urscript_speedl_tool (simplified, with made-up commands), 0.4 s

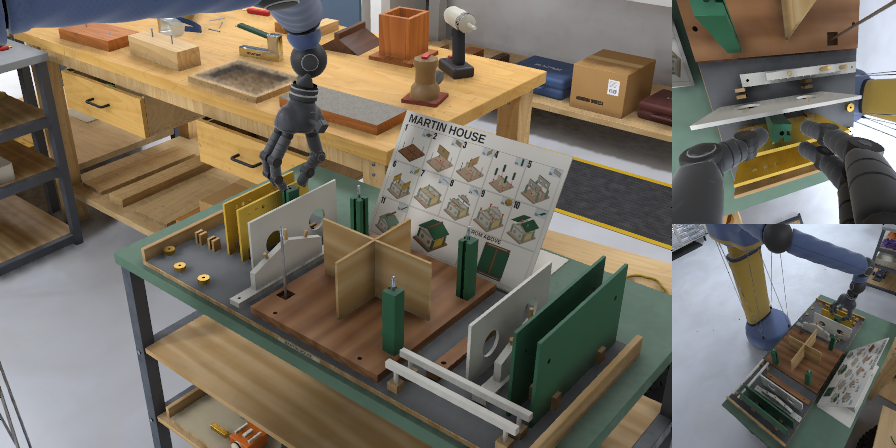R -123 790 1633, -19 97 -14, -78 -24 -58, 40, tips 0 -32 176, 15 31 178, -15 30 178. Base. Camera 968, -1 49 87, 100 3 0

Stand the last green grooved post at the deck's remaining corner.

speedl(in_tool([0.000, -0.015, 0.059, 0.00, 0.00, 0.00]), a=5)
rq_move(188)
set_thumb([0.000, 0.000, 0.000])
set_index([0.000, 0.000, 0.000])
set_middle([0.000, 0.000, 0.000])
set_base([0.000, 0.000, 0.000])
